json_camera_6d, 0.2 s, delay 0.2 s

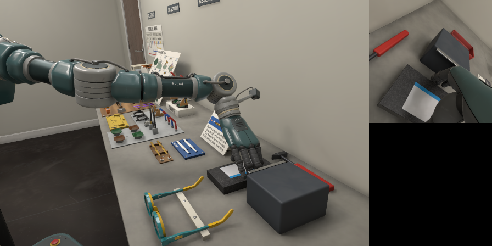R 162 118 669, 6 93 35, 37 31 -88, 96, tips 15 -12 123, 21 106 124, 4 106 125, -13 107 122, -28 104 102. Base. Camera 382, -7 -93 -35
{"arm": {"position": [0.162, 0.118, 0.669], "rotation": [0.928, -0.185, 0.322, 0.366, 0.307, -0.878], "gripper": 0.096, "thumb": [0.015, -0.012, 0.123], "index": [0.021, 0.106, 0.124], "middle": [0.004, 0.106, 0.125], "ring": [-0.013, 0.107, 0.122], "little": [-0.028, 0.104, 0.102]}, "base": [0.000, 0.000, 0.000]}

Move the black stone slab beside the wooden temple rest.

{"arm": {"position": [0.164, 0.128, 0.673], "rotation": [0.928, -0.185, 0.323, 0.367, 0.307, -0.878], "gripper": 0.096, "thumb": [0.015, -0.012, 0.123], "index": [0.021, 0.106, 0.124], "middle": [0.004, 0.106, 0.125], "ring": [-0.013, 0.107, 0.122], "little": [-0.028, 0.104, 0.102]}, "base": [0.000, 0.000, 0.000]}
